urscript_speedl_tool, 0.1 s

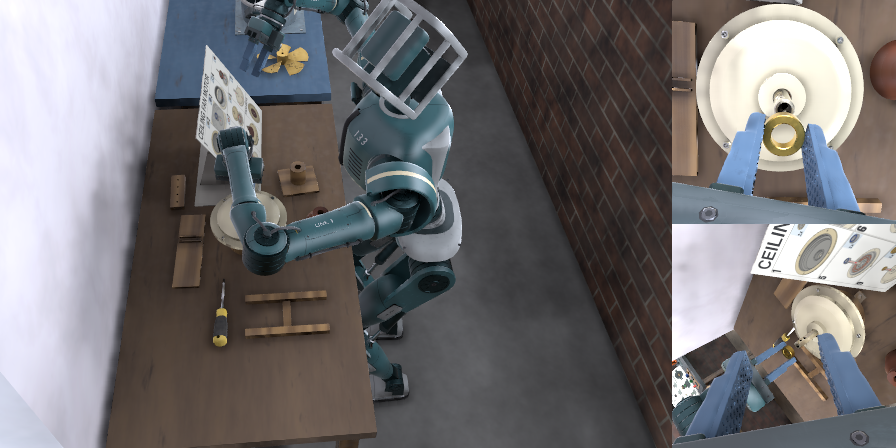R -194 982 1348, -40 71 -58, 41 71 58, 50. L -200 1155 1082, 1 98 22, 100 0 -9, 29. Base. Camera 1371, 2 76 64, 100 -3 0

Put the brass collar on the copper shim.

speedl(in_tool([0.000, 0.000, 0.000, 0.00, 0.00, 0.00]), a=5) # right
rq_move(140) # right
speedl(in_tool([0.020, -0.003, 0.010, 0.00, 0.00, 0.00]), a=5) # left
rq_move(255) # left
set_base([0.000, 0.000, 0.00])
